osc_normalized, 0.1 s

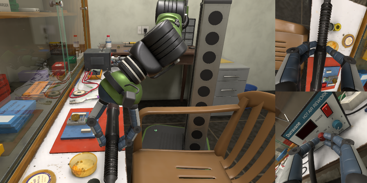R 447 -70 44, 94 31 -14, 17 -79 -59, 10, tips 0 -12 143, 12 15 146, -12 15 146. L 150 808 90, 12 24 -96, 91 36 21, 20, tips 0 19 144, 12 -18 146, -12 -20 145. Base. Camera 23 1133 348, 20 -90 -38, -98 -22 2

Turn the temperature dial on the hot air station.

[0.003, 0.002, -0.002, 0.000, 0.000, 0.000, 0.56, 0.000, 0.000, 0.000, 0.000, 0.008, 0.002, 0.000, 0.000, 0.000, 0.003, 0.002, -0.003, 0.000, 0.000, 0.000, 0.91, 0.000, 0.000, 0.000, 0.000, 0.000, 0.000, 0.000, 0.000, 0.000, 0.001, 0.001, 0.001]
